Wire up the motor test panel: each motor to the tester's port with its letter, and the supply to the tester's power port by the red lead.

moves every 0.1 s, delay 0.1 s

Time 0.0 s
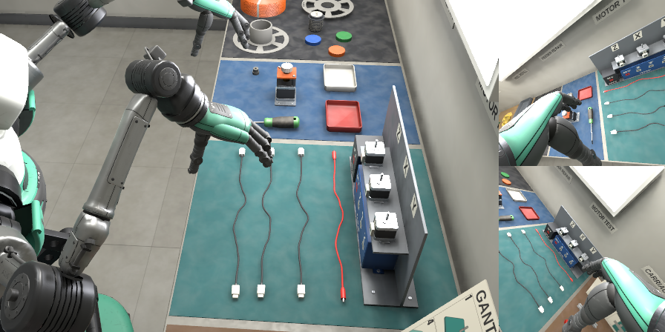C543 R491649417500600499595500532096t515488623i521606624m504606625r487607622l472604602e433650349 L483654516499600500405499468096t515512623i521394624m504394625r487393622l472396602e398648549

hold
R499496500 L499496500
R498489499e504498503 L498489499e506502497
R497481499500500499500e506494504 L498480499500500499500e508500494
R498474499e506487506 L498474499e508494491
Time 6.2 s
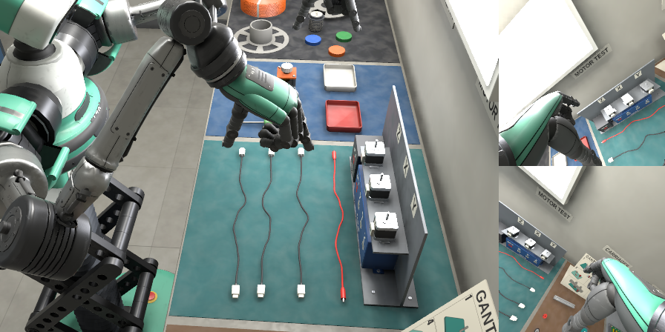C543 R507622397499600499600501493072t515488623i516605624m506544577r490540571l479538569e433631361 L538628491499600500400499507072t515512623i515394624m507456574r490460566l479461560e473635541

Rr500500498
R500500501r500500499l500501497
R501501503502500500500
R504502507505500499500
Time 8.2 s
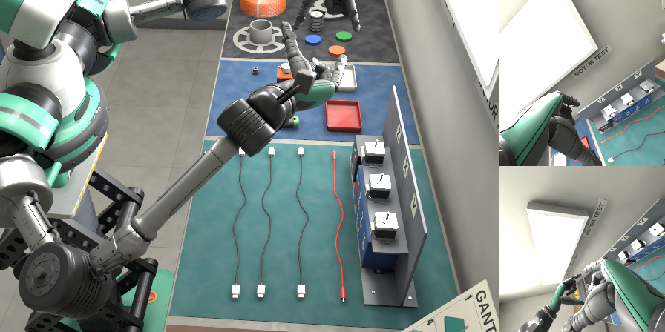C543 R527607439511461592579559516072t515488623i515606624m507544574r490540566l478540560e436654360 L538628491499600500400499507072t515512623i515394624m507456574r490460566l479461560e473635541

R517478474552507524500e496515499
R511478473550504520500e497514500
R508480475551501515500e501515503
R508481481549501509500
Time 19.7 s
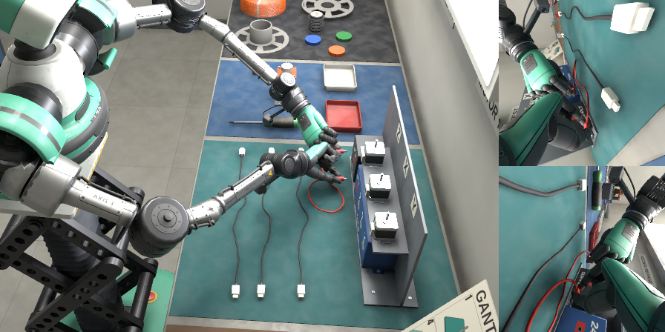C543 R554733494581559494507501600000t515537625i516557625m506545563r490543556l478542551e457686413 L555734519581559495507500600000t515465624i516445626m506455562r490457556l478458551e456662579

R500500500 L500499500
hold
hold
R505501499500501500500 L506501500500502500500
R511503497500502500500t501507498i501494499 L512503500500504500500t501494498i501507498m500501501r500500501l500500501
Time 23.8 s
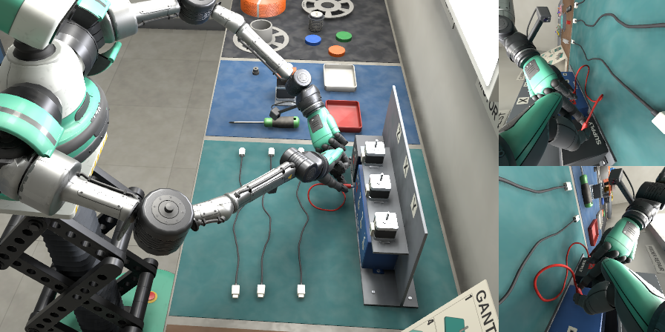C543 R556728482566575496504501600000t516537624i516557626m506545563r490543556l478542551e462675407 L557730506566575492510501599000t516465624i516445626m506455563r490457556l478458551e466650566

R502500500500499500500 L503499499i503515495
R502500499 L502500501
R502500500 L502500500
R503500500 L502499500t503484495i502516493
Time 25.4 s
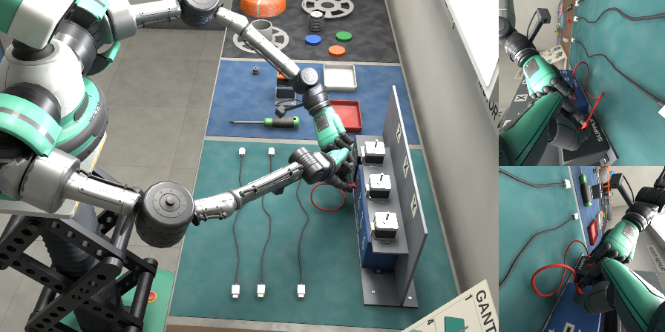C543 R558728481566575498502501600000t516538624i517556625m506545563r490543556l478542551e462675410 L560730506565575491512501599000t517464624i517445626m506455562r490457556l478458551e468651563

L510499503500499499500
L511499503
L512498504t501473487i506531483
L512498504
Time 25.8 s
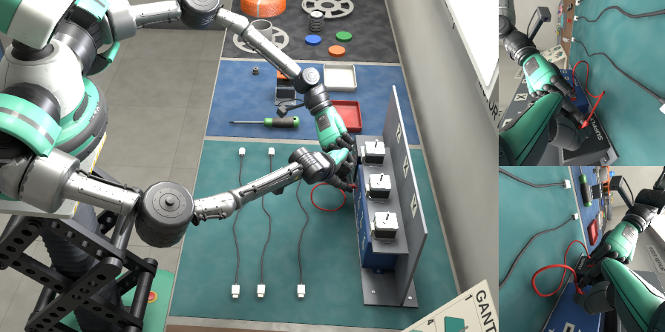C543 R558728481566575498502501600000t516538624i517556625m506545563r490543556l478542551e462675410 L561730506565575491512501599000t519462623i516444626m506455562r490457556l478458551e468651562

L513498504
L512500504
L512499504
hold
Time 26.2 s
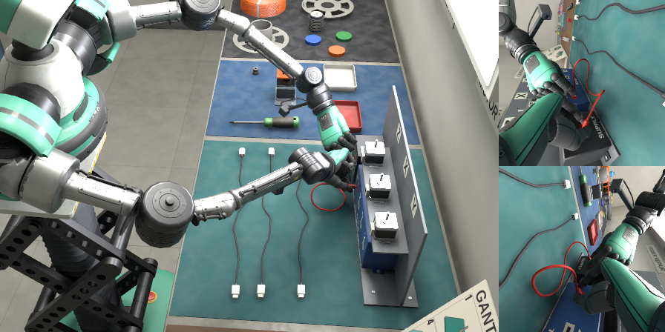C543 R558728481566575498502501600000t516538624i517557625m506545563r490543556l478542551e462675410 L562729506565576491513501599000t519462623i516443626m506455562r490457556l478458551e469652561

hold
R506501498500500499500
R507501498500501498500
R508501497500501498500
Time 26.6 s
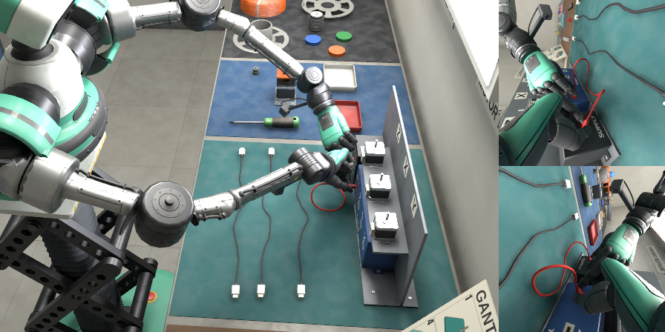C543 R558728481566575498502501600000t516538624i517556625m506545563r490543556l478542551e462675410 L562729506565576491513501599000t519461623i516443626m506455562r490457556l478458551e469652561

R509501496500501498500
R510501496500501498500
R511501495500501497500
R512500495
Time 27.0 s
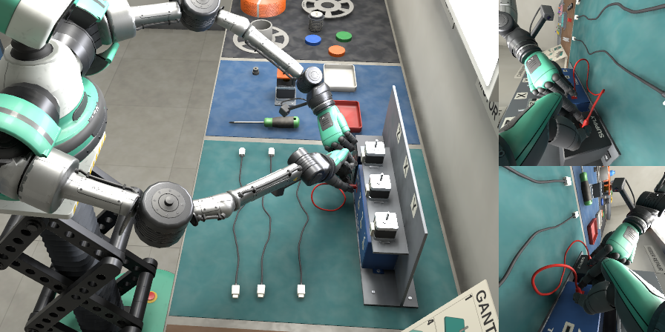C543 R559728481568573498502501600000t517538624i517557625m506545563r490543556l478542551e462676410 L562729506565576491513501599000t519461623i516443626m506455562r490457556l478458551e469652560

R512500494
R512500494
R513500494
hold
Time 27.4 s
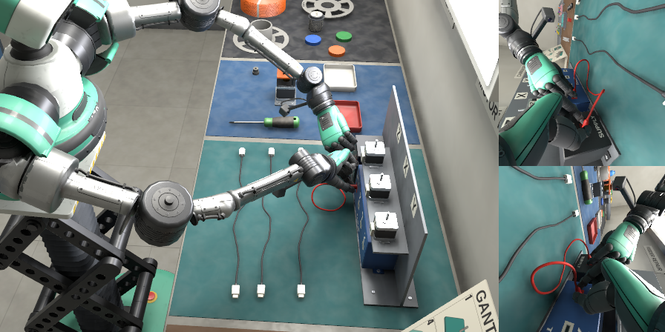C543 R560728481568573498502501600000t519539624i517557626m506545563r490543556l478542551e462676411 L562729506565575491513501599000t519461623i516443626m506455562r490457556l478458551e469652560

hold
hold
R507500496 L507500503500499499500
R503500497 L503500502
R500500499500500500500 L500500501500500500500
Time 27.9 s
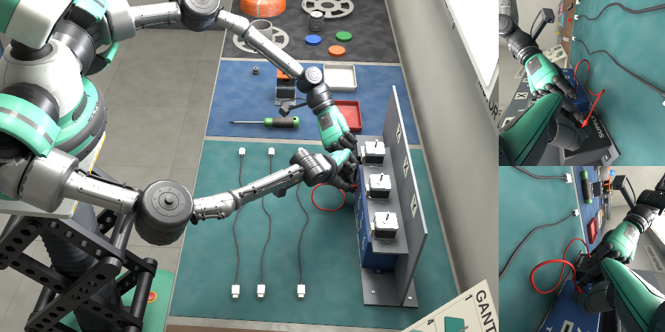C543 R560728481569573498502501600000t519539624i517558626m506545563r490543556l478542551e462676411 L562729506565575491513501599000t519461623i516443626m506455562r490457556l478458551e469652561

R497500500 L497500500
R497499500
R498499500500500500500 L498499500t501477490i506530485
Rt501522491i504476489m500500499r500500499 Lt500485495i504522491
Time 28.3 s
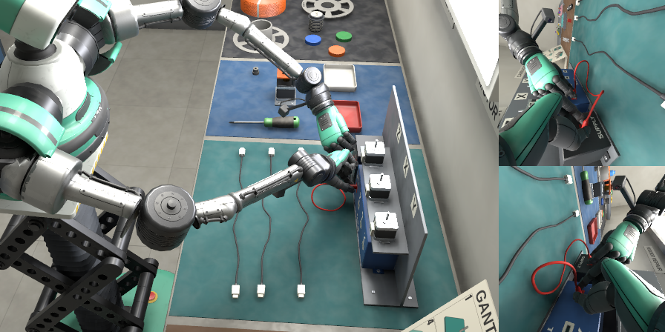C543 R560728481568573498502501600000t517539624i516558626m506545563r490543556l478542551e462676409 L561730506565575491513501599000t518462623i516443626m506455562r490457556l478458551e468651563

Rt501523490i504474488 Lt500489497i503517494
Rt501519492i503479491 Lt500490497i502514495
R498499500t500507498i501493498m500500501r500500501 Lt500496499i501505499
R497499501t500499500i496501500m500500501 Lt500500499i500500499
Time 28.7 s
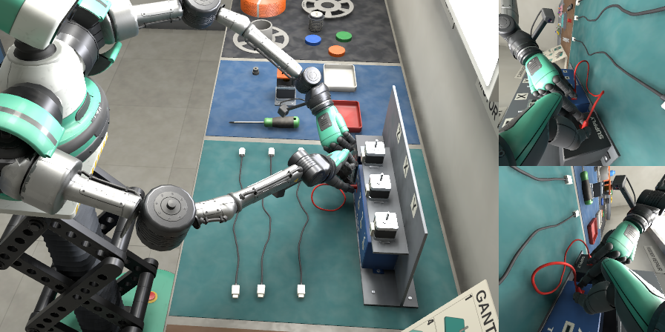C543 R560728481568573498502501600000t517538624i521558626m506545562r490543556l478542551e462676409 L561730506565575491513501599000t518463624i516443626m506455562r490457556l478458551e468651563

R497499502i492503500 Lt500501499i500499499
R498498501t502498500i497502500 L498500500i500499499
R497499500t501499499i499502499 L498499500t501502500i500498500
R497499500t501495499i499505499m500499502r500499501l500499501 L498499501t500506500i499494500m500500502r500501501l500501501
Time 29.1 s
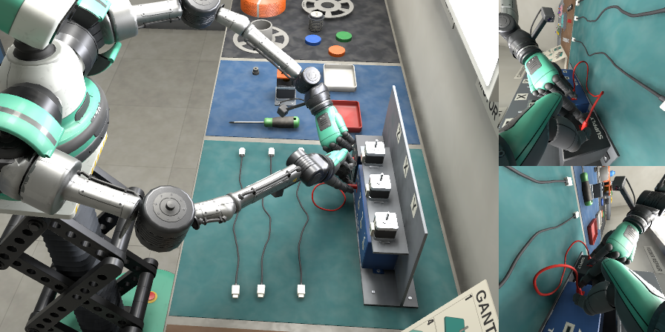C543 R559728481568573498502501600003t517535624i516560626m506545563r490543557l478542551e462676408 L560730506565575491513501599002t517465623i516440626m506455562r490457556l478458551e468651563

R494497500t499490500i499507500m500500502r500498504 L498499501t499510501i499491500r500500503l500500503
R488494499i499506500m500499504r500499504l501498505 L497499501t498507501i499494499m500501507r500501504l500501504
R476488494499504500500t498495501m500499507r500499504l501499504 L494497500m500503506r500501503l501502506
R467485487499509500500l501498504 L490494500500499500500m500501507r500502506
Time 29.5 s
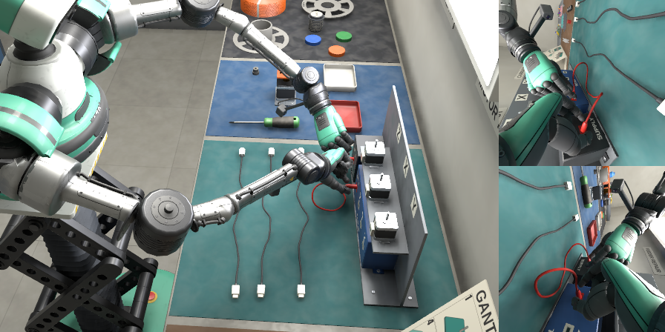C543 R556727481568573498502501600014t516527624i515567626m507545566r490541560l478540553e461676405 L560730506565575491513501599014t517473624i515433626m506455566r490457559l478458554e467650564

R466486483499515499500m500501504r500500502l500499504 L484491500501493499500t499500500m500500505l501500502
R472490480498518498500m500500502r500500502l500500504 L481490501502487499500r500501504l500500502
R479493479498520498500m500500502r500500502 L481491501502483498500
R484496478498521498500r500500502 L484492501501482498500m500500501r500500501
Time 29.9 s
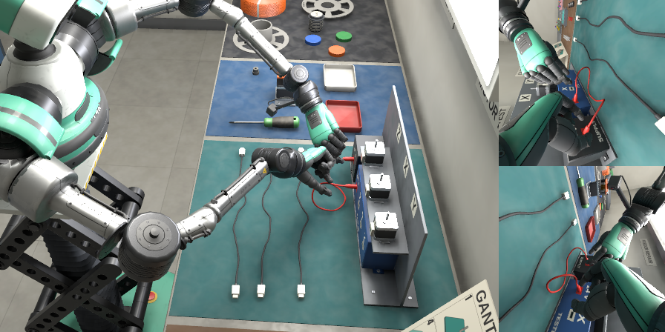C543 R542721473568571482523503597015t515526625i515568625m507544572r490541563l478539559e455678390 L553726507567575500501500600014t515474624i515432625m507457573r490460565l478460559e464641569

R487497478498521498500m500500502 L486494500501481498500l501501501
R488498478498521498500r500499501 L487495501502481498500
R489500477498520498500r500499501 L488495502502481498500e500487495
R490501477498520498500 L488495502502481498500e500495498
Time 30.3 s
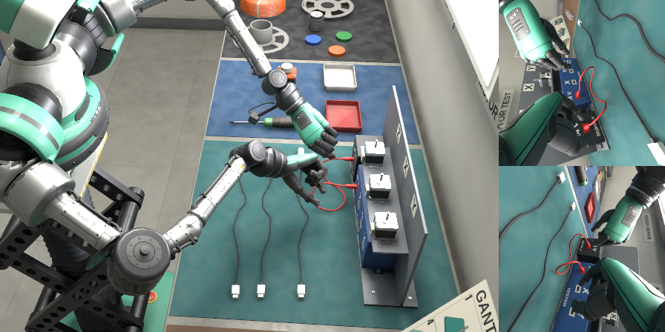C543 R537720463561569461551503586015t515526625i515568625m507544574r490541565l478539560e451683388 L547723508566572520474498597014t515474624i515432625m507457574r490460566l479461560e463633568

R491501478497520499500 L488497503503481498500e501500498
R492501479497520499500 L489498503503481497500e503505497
R493503478498520499500 L490499503502481498500e504509497
R495502477498520498500 L490498503502481498500e504510498
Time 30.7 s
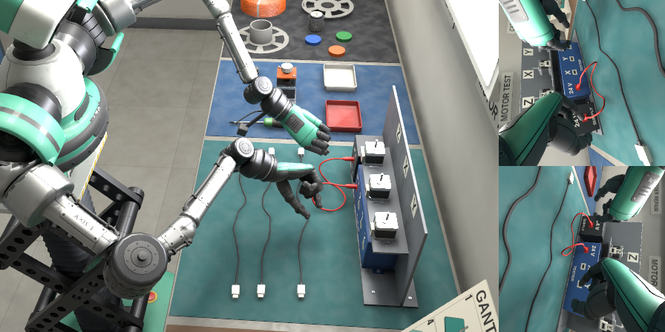C543 R533720454551566445570504571015t515526625i515568625m507544574r490540566l478539560e451685389 L543722510562570537452496587014t515474624i515432625m507457574r490460566l479461560e463634567

R495503476498520498500 L490499505502481498500e504514498
R494504476497520498500 L490501505502481497500e506518495
R495504476497520498500 L492500506502480497500e506517494
R496506476498520498500 L492503506502481498500e507519491
